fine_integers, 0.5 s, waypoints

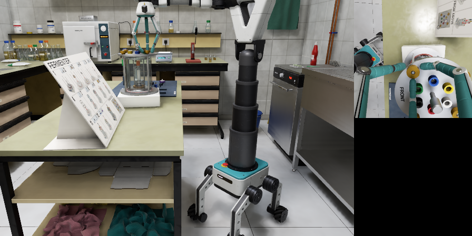R 534 -179 1084, 0 0 -100, 41 -91 0, 35, tips 0 -24 200, 21 12 199, -21 12 199. Base. Camera 1223 870 1157, -61 -74 -30, -77 64 0
53435,-17852,108446,-30709,-6531,53,3512,0,-2428,19972,2058,1196,19893,-2078,1161,19915,0,0,0

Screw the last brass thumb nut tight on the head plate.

53464,-17807,108490,-21215,-23145,58,3512,0,-2402,19975,2030,1184,19890,-2072,1165,19910,-3,-4,-1
